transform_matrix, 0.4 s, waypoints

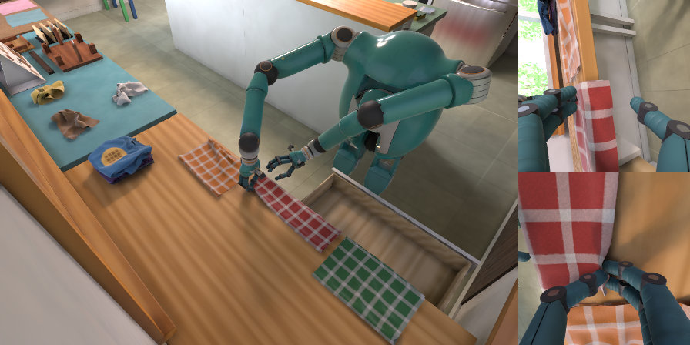R 550 -259 794, 0 1 -100, 100 -10 0, 0, tips 0 -4 141, 12 7 144, -12 7 144. L 418 -240 773, 77 -46 -44, -38 22 -90, 69, tips 0 43 146, 12 -42 146, -12 -43 147. Base. Camera 1135 284 1761, -51 -43 -74, -65 76 0
right matrix: 0.095 0.995 0.004 0.550 0.995 -0.095 0.007 -0.259 0.007 0.003 -1.000 0.794; gripper: 0.000; thumb: 0.000 -0.004 0.141; index: 0.012 0.007 0.144; middle: -0.012 0.007 0.144
left matrix: -0.511 -0.377 0.772 0.418 -0.859 0.224 -0.460 -0.240 0.001 -0.899 -0.438 0.773; gripper: 0.069; thumb: 0.000 0.043 0.146; index: 0.012 -0.042 0.146; middle: -0.012 -0.043 0.147
base: 0.000 0.000 0.000

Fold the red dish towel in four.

right matrix: 0.100 0.995 0.008 0.548 0.995 -0.100 0.013 -0.259 0.014 0.006 -1.000 0.791; thumb: 0.000 0.015 0.130; index: 0.012 -0.011 0.135; middle: -0.012 -0.011 0.136
left matrix: -0.512 -0.376 0.772 0.435 -0.859 0.224 -0.461 -0.250 0.001 -0.899 -0.438 0.773; gripper: 0.070; thumb: 0.000 0.044 0.146; index: 0.012 -0.043 0.146
